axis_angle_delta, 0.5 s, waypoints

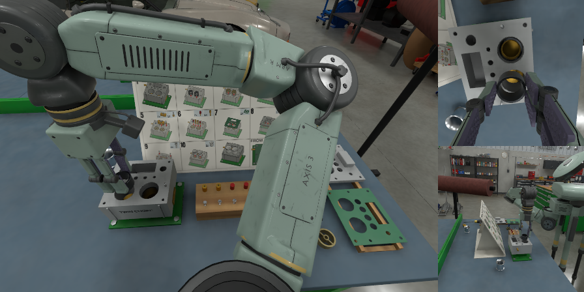R 413 261 1012, 0 0 -100, -99 -16 0, 38. Base. Head 13 45. Camera 236 18 1318, 69 15 -70, 22 -98 0

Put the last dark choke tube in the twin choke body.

position: -0.4 0.7 -1.1; rotation: 0.99 0.05 -0.10 0.3; gripper: 3.4
base: 0.0 0.0 0.0
